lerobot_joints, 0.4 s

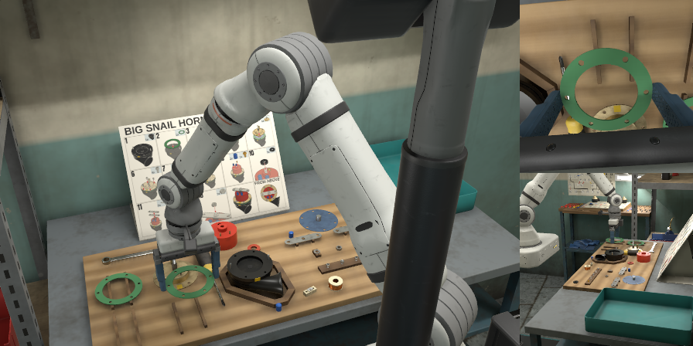R joints -32 33 111 1 36 32, 477 267 951, -1 0 -100, 0 100 0, 103. Torso joints 565. Base. Camera -400 420 1704, 82 -29 -50, -34 -94 -1
{"j1.pos": -32.4, "j2.pos": 32.8, "j3.pos": 111.2, "j4.pos": 0.9, "j5.pos": 36.4, "j6.pos": 31.8, "grip.pos": 94, "t1.pos": 565.4, "forward.pos": 0.0, "left.pos": 0.0, "turn_left.pos": 0.0}

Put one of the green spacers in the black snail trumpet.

{"j1.pos": -18.5, "j2.pos": 28.8, "j3.pos": 115.8, "j4.pos": -0.1, "j5.pos": 36.0, "j6.pos": 18.6, "grip.pos": 91, "t1.pos": 565.4, "forward.pos": 0.0, "left.pos": 0.0, "turn_left.pos": 0.0}
